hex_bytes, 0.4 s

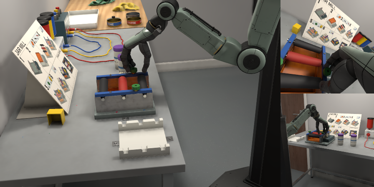R -41 525 1266, -1 100 0, -94 0 34, 45, tips 19 27 149, 28 91 150, 5 92 151, -17 85 145. Base. Camera 646, -2 45 89, 100 5 0

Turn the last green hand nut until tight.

65488C804800800800AB48008008007FB7E37FE8027FF8048008148087FD8007FD
